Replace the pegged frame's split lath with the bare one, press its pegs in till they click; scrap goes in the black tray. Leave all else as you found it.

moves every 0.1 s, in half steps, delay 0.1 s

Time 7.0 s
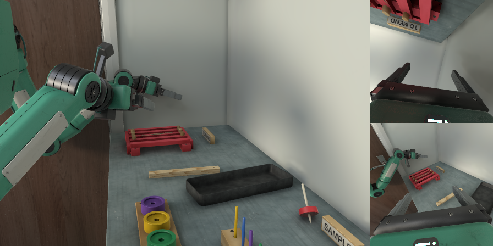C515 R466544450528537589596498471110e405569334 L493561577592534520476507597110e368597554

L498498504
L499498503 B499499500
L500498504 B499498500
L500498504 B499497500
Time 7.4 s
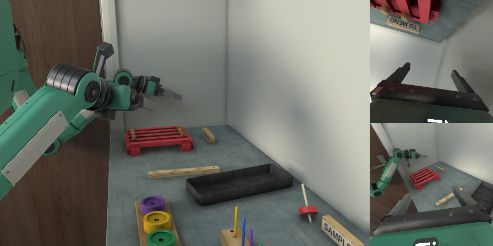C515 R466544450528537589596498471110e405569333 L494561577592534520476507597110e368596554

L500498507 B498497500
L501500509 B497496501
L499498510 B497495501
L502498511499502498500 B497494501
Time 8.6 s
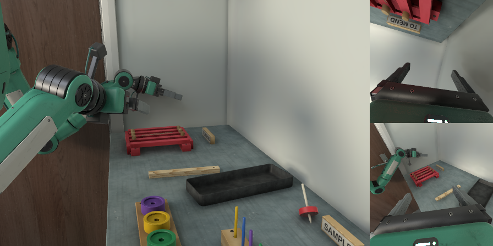C515 R464544441527537589596498472110e404569324 L494561577592534520476507597110e367594552

L503498517500502500500 B495490501
L504500518 B495490501
L507498519 B495490502
L506498520e502490522 B495490502
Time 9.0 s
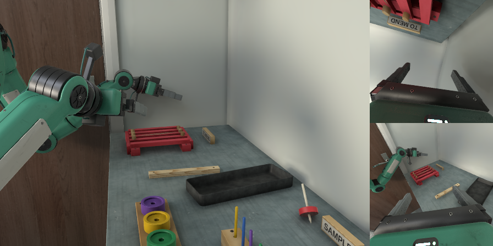C515 R462544437527537589596498472110e404569320 L494561577592534520476507597110e366592551

L504498518e500490523 B495491501
L503498517e501490521 B495491501
L503498517 B495491501
L505498516 B495491501
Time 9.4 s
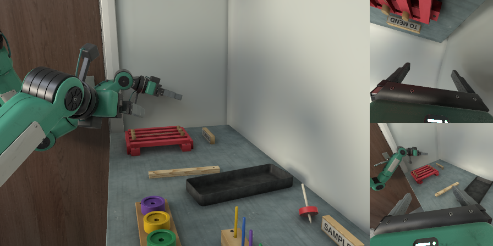C515 R461544433526537589596498473110e403569316 L493561577592534520476507597110e364590551

L505498516 B496492501
L504498514 B496492502
L502498515500502500500 B496493502
L501498513e498490520 B497493501
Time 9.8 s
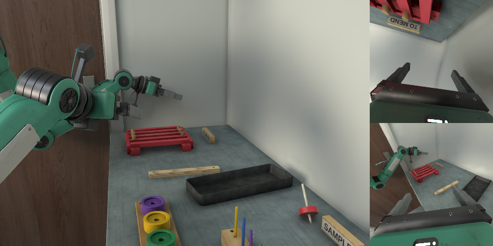C515 R461544430526537589596498473110e403569312 L493561577592534520476507597110e364589550

L500498512e499490517 B497494500
L504500510e502494511 B497495500
L503498508e503496508 B498495501
L500498507e501496506 B498496501
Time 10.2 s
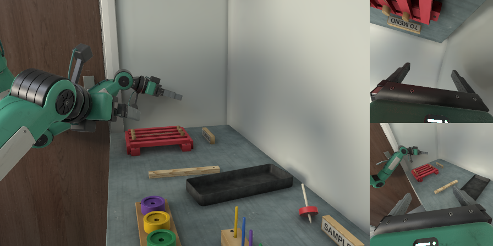C515 R460544427526537589596498473110e402569310 L494561577592534520476507597110e363587550

L500498504 B498497501
L499498503
B500499500
hold
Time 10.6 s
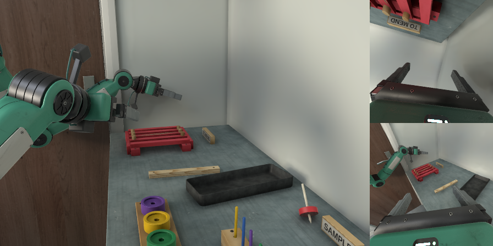C515 R460544427526537589596498473110e402569309 L493561577592534520476507597110e363587550

hold
hold
hold
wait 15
B498497501
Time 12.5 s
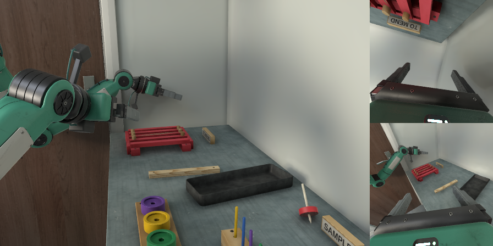C515 R460544427526537589596498473110e402569309 L494561577592534520476507597110e363587550

B494488502
B488476503
B483464505
B478454507
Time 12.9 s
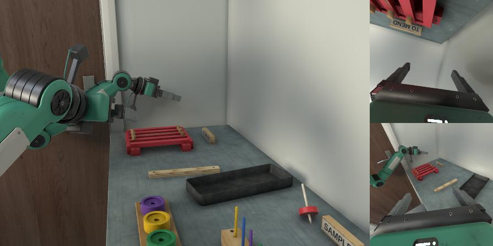C515 R458544421525537589597498474110e401569299 L491561572592534521476508597110e359587540

B475447508
B473444508
B473444508
B473445508
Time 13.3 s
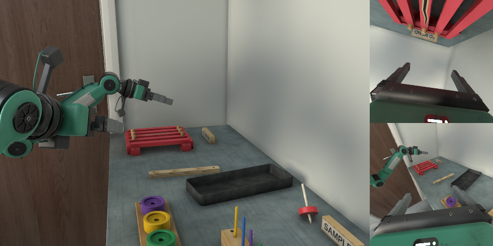C515 R454544395523537590597498477110e400569275 L482561546591534523473507596110e352587515

B476451507
B479457506
B485468505
B490480503
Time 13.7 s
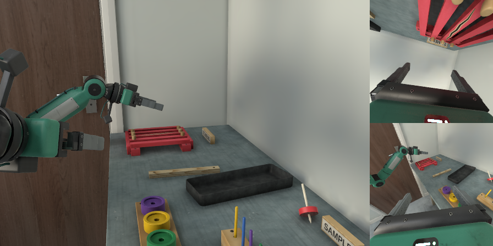C515 R451544377521537591598498478110e399569257 L477560529591534525471507596110e347587495

B496492501
hold
hold
hold
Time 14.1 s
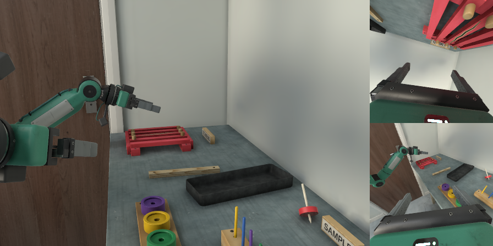C515 R450544375521537591598498479110e399569255 L476561527591534525471507595110e347587493

hold
hold
hold
hold
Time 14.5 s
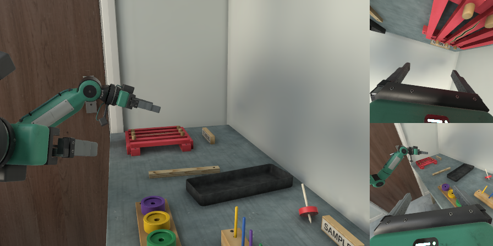C515 R450544375521537591598498479110e399569254 L476561527591534525471507595110e346587493

L496498498491502496460e491492515
L493496493476504492460e477484531
L488496489455506485460e457468555
L486496485436510481460e439450576
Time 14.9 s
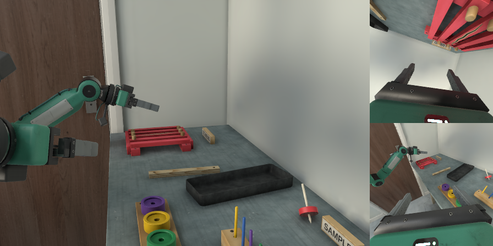C515 R450544375521537591598498479110e399569254 L475560526592533519473520594070e341583499

L479496482417512481462e443454567
L476494480406514486500e461476532
L475494478403518492500e480496506
L475492478406520500500e495504496
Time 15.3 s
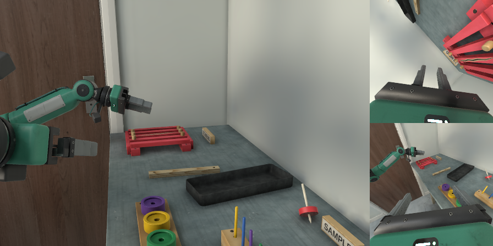C515 R450544375521537591598498479110e399569254 L471560522596526492486574566030e332578507

L475496478408520511500
L473496479411520523500e521502496
L472500482418518535500
L473502484424516548500
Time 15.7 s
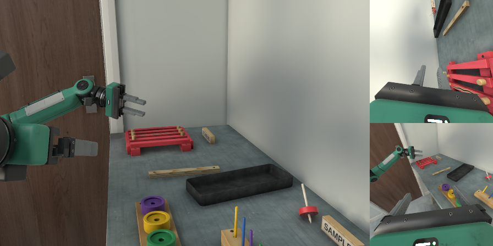C515 R450544375521537591598498479110e399569254 L466560518590521462480598508030e334578507

L475504490435508555500
L476506492444500561500
L476508496450492564500
L478508502457486563500
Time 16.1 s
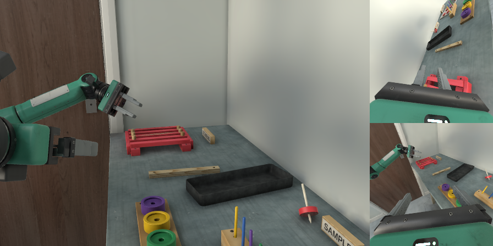C515 R450544375521537591598498479110e399569254 L461561516577535446443575467030e335569516

L479508508463478561500
L480510510469472560500
L479510516472464557500
L479510520474458556500
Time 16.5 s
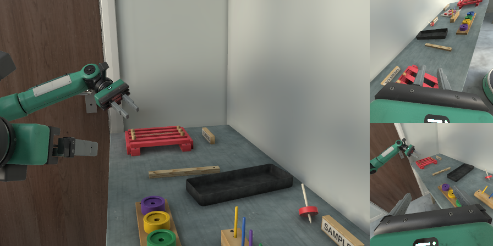C515 R450544375521537591598498479110e399569254 L457564518567553447427532440030e334561523

L480510524481450552500
L481510526488446548500
L482510528492442540500
L481508531497438533500
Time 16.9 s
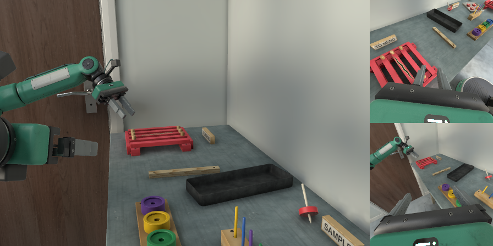C515 R450544375521537591598498479110e399569254 L453567524561571463449499414030e331553528

L482508532502438525500
L484508531504442518500
L488506529506448510500
L489504524508456505500
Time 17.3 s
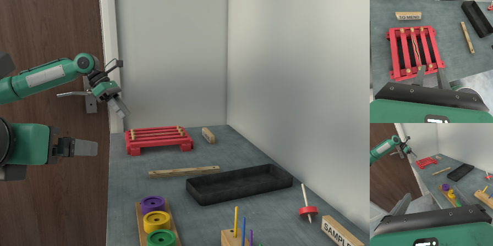C515 R450544375521537591598498479110e399569254 L450569531558581491491495401030e328550530

L489502521508464502500
L490500518506470501500
L492498514504480500500
L494498509502488499500
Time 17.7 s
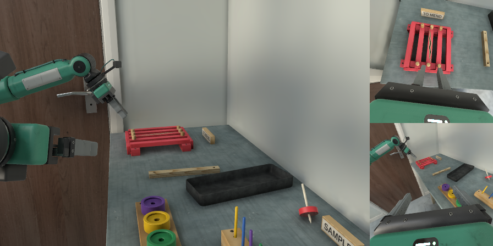C515 R450544375521537591598498479110e399569254 L448570535557582509517499401030e327550530

L496498505
hold
hold
hold
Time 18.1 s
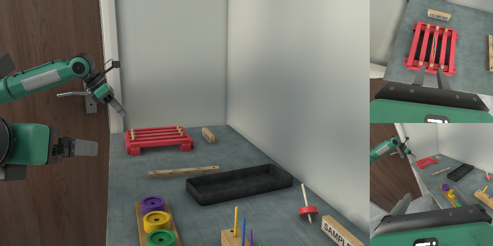C515 R450544375521537591598498479110e399569254 L448570536557581511520500402030e327550529

hold
hold
L498496497
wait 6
L504508500
L512520500
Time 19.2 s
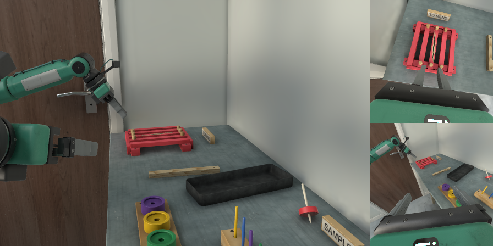C515 R450544375521537591598498479110e399569254 L448570536557581511520500402030e327550529

L522532501
L530540502
L527544502
L520542502502502499500
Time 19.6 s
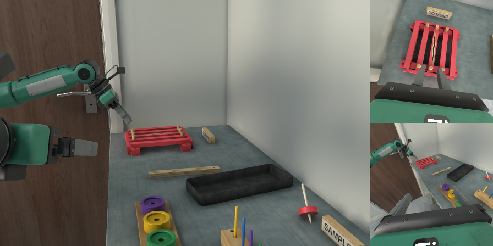C515 R450544375521537591598498479110e399569254 L453577537557581511520499402030e332555527

L512536500
L503528498
L499518498
L497510499
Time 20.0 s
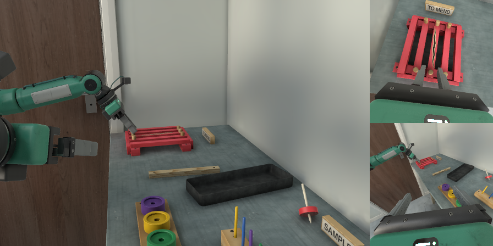C515 R450544375521537591598498479110e399569254 L456585537557581511519500402030e332557525

L499506498
L499500498
hold
hold
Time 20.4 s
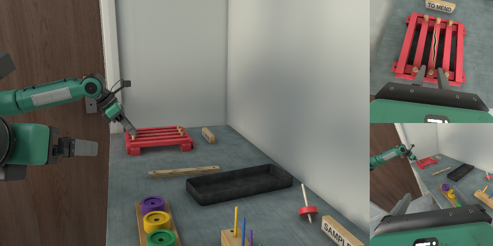C515 R450544375521537591598498479110e399569254 L456586537557581511519500402030e332558525

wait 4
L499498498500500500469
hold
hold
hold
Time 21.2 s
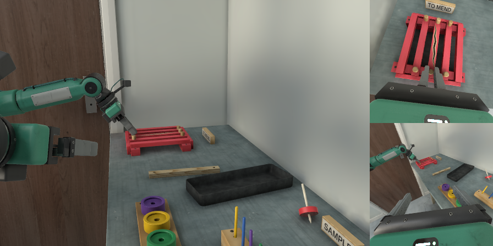C515 R450544375521537591598498479110e399569254 L456586537557581511519500402012e332558525

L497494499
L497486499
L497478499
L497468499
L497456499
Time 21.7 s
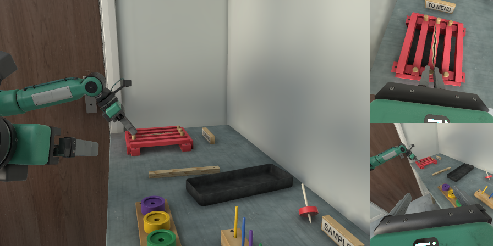C515 R450544375521537591598498479110e399569254 L456585537557582511519500402011e333557525

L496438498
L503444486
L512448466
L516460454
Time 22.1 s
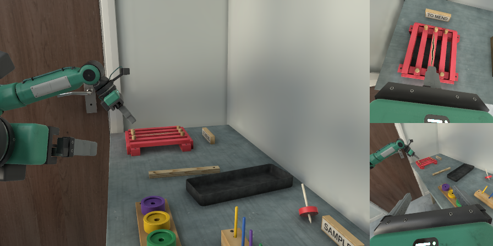C515 R450544375521537591598498479110e399569254 L457572534557581511519500402000e336554527

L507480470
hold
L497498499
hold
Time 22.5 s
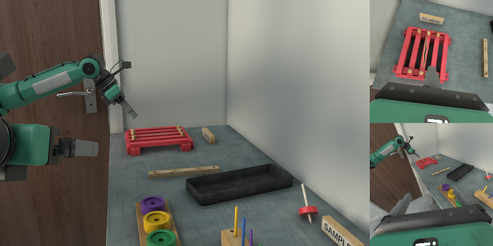C515 R450544375521537591598498479110e399569254 L458570530557581511519500402000e338554527

hold
L499498498500500500531
hold
hold
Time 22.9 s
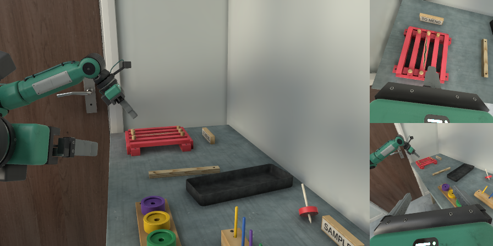C515 R450544375521537591598498479110e399569254 L458570530557581511519500402025e338554527

hold
hold
L497490499
L497482502
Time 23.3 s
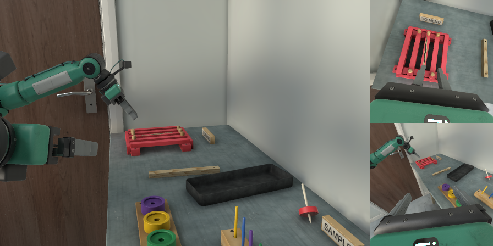C515 R450544375521537591598498479110e399569254 L458569530557581511519500402031e338554527

L495488510
L493510519
L490540525
L489562528
